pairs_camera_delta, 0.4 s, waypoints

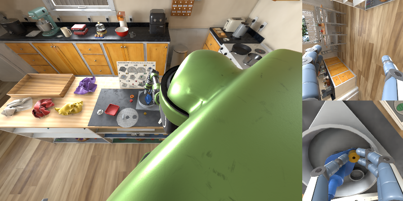R -26 -78 1077, 0 56 83, 70 -59 40, 15, tips 0 -16 144, 12 16 146, -12 17 146. L -545 516 442, -82 25 52, 56 51 65, 126, tips 0 75 145, 12 -74 147, -12 -74 147. Base. Head -54 56. Camera 922, 0 -56 -83

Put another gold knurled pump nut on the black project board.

R: position x=+1 y=-2 z=-2 rotation rx=-0.1 ry=-0.7 rz=-1.2 grip=-15 thumb thumb_x=+0 thumb_y=+6 thumb_z=-2 index index_x=+0 index_y=-5 index_z=-2 middle middle_x=+0 middle_y=-5 middle_z=-2 | L: position x=+1 y=+0 z=-1 | base forward=+0 left=+0 turn_left=+0.0
